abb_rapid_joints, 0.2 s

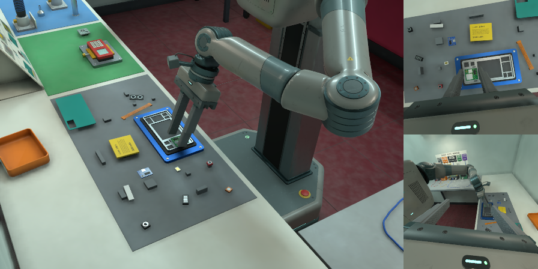R joints 50 34 -15 117 -61 89 -10, 468 -100 341, -21 91 -37, 96 11 -27, 128. L joints 66 56 -79 134 -126 87 77, 522 254 34, 36 0 -93, 0 -100 1, 44. Torso joints 660. Base. Camera 934 1023 754, -41 -66 -63, -86 51 4
T_ROB_R: MoveAbsJ [50.4,33.7,-15.0,116.9,-61.1,88.6,-9.9], vmax, fine, tool0;
T_ROB_R: g_MoveTo 128.0;
T_ROB_L: MoveAbsJ [66.0,55.7,-79.0,133.9,-126.5,87.5,76.7], vmax, fine, tool0;
T_ROB_L: g_MoveTo 44.3;
Set_torso [660.2];
Set_base [0.0,0.0,0.0];

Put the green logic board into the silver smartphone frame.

T_ROB_L: MoveAbsJ [65.8,55.6,-79.1,133.9,-126.8,87.3,76.8], vmax, fine, tool0;
T_ROB_L: g_MoveTo 13.2;
